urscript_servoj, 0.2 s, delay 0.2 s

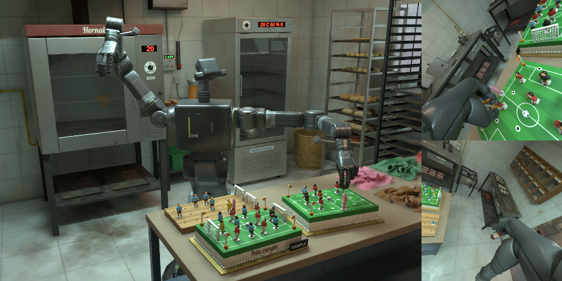R joints 1 142 38 72 -50 90 -165, 375 -333 591, 0 0 -100, 100 0 0, 96, tips 15 -12 123, 21 106 124, 4 106 125, -13 107 122, -28 104 102. L joints 84 89 -78 79 90 -57 -8, 447 624 154, -1 7 -100, -100 -6 0, 5, tips 16 -35 124, 24 -54 125, 6 -56 126, -10 -42 56, -22 -41 51. Torso joints 292. Base. Camera 1995 283 756, -96 -12 -26, -12 99 -1
servoj([0.0164, 2.4810, 0.6555, 1.2526, -0.8654, 1.5766, -2.8728]) # right
rq_move(0) # right
set_thumb([0.015, -0.012, 0.123]) # right
set_index([0.021, 0.106, 0.124]) # right
set_middle([0.004, 0.106, 0.125]) # right
set_ring([-0.013, 0.107, 0.122]) # right
set_little([-0.028, 0.104, 0.102]) # right
servoj([1.4630, 1.5477, -1.3564, 1.3855, 1.5681, -0.9899, -0.1324]) # left
rq_move(241) # left
set_thumb([0.016, -0.035, 0.124]) # left
set_index([0.024, -0.054, 0.125]) # left
set_middle([0.006, -0.056, 0.126]) # left
set_ring([-0.010, -0.042, 0.056]) # left
set_little([-0.022, -0.041, 0.051]) # left
set_torso([0.292])
set_base([0.000, 0.000, 0.0000])

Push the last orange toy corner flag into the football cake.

servoj([0.0159, 2.4806, 0.6568, 1.2494, -0.8662, 1.5789, -2.8746]) # right
servoj([1.5305, 1.4609, -1.4680, 1.0599, 1.4362, -0.9507, 0.0695]) # left
rq_move(255) # left
set_thumb([0.015, -0.041, 0.122]) # left
set_index([0.023, -0.049, 0.124]) # left
set_middle([0.006, -0.051, 0.123]) # left
set_ring([-0.011, -0.043, 0.056]) # left
set_little([-0.022, -0.042, 0.051]) # left
set_base([0.000, 0.000, 0.0001])
